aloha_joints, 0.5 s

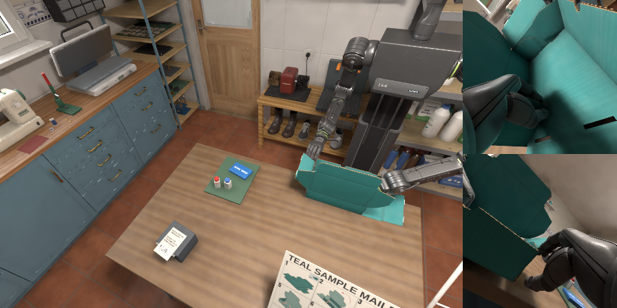R joints -33 5 1 115 -29 -1 35, 405 -222 934, 70 2 -72, 72 -2 70, 44, tips 12 12 105, 16 65 105, 3 71 106, -11 69 102, -23 72 92. L joints 63 24 -104 76 82 -22 -15, 502 0 873, 0 -6 -100, -41 91 -6, 0, tips 13 -35 103, 17 -46 105, 4 -43 103, -10 -39 101, -23 -43 91. Torso joints 874. Base. Camera 1258 -70 1832, -55 -43 -71, -53 84 -9
[1.093, 0.418, -1.810, 1.325, 1.428, -0.376, -0.262, 0.00, 0.013, -0.035, 0.103, 0.017, -0.046, 0.105, 0.004, -0.043, 0.103, -0.010, -0.039, 0.101, -0.023, -0.043, 0.091, -0.577, 0.085, 0.025, 2.010, -0.498, -0.019, 0.611, 0.55, 0.012, 0.012, 0.105, 0.016, 0.065, 0.105, 0.003, 0.071, 0.106, -0.011, 0.069, 0.102, -0.023, 0.072, 0.092, 0.874, 0.000, 0.000, 0.000]

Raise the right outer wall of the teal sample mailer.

[1.087, 0.412, -1.812, 1.318, 1.430, -0.374, -0.268, 0.00, 0.015, -0.061, 0.089, 0.016, -0.028, 0.095, 0.004, -0.038, 0.100, -0.010, -0.039, 0.101, -0.023, -0.043, 0.091, -0.572, 0.088, 0.023, 2.004, -0.497, -0.014, 0.610, 0.87, 0.012, -0.001, 0.105, 0.018, 0.082, 0.105, 0.003, 0.080, 0.105, -0.011, 0.079, 0.102, -0.023, 0.078, 0.090, 0.874, 0.000, 0.000, 0.000]
